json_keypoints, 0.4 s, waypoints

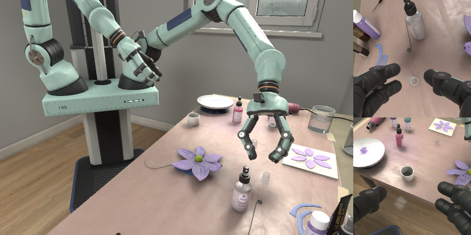R 358 200 962, 30 63 -72, 91 -42 0, 79, tips 0 -52 176, 15 50 178, -15 50 178. L 784 407 831, 54 -34 -77, -76 -59 -28, 36, tips 0 30 176, 15 -28 178, -15 -29 178. Camera 1217 9 1180, -87 28 -41, 31 95 1
{"right": {"points": [322.5, 123.8, 1048.0, 312.8, 220.6, 961.9, 402.9, 178.6, 962.0], "thumb": [0.0, -51.7, 176.2], "index": [15.2, 50.4, 177.9], "middle": [-15.2, 50.0, 177.9]}, "left": {"points": [718.5, 447.8, 922.9, 762.6, 390.4, 823.3, 805.1, 423.4, 838.8], "thumb": [0.0, 30.2, 176.2], "index": [15.2, -27.9, 177.6], "middle": [-15.2, -28.6, 178.1]}}

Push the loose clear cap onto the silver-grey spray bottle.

{"right": {"points": [322.3, 124.1, 1048.1, 312.3, 220.8, 961.9, 403.0, 178.7, 962.0], "thumb": [0.0, -52.0, 176.2], "index": [15.2, 50.7, 177.9], "middle": [-15.2, 50.9, 178.0]}, "left": {"points": [720.7, 443.9, 922.9, 765.9, 387.4, 823.1, 808.0, 421.0, 839.0], "thumb": [0.0, 30.6, 176.4], "index": [15.2, -28.2, 177.7], "middle": [-15.2, -28.5, 178.1]}}
